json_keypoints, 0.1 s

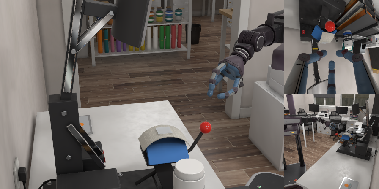R 176 739 377, 14 85 -51, -75 43 50, 29, tips 0 -23 147, 19 11 146, -19 11 146. Camera -298 1859 872, 52 -76 -39, -83 -56 -1
{"arm": {"points": [158.8, 637.6, 439.1, 194.3, 728.5, 365.1, 157.6, 749.6, 389.5], "thumb": [0.0, -23.2, 146.8], "index": [19.1, 10.9, 146.2], "middle": [-19.1, 10.9, 146.2]}}

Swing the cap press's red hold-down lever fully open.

{"arm": {"points": [158.9, 637.7, 410.9, 194.5, 728.6, 336.8, 157.6, 749.8, 361.4], "index": [19.4, 11.1, 146.3], "middle": [-19.4, 11.1, 146.3]}}
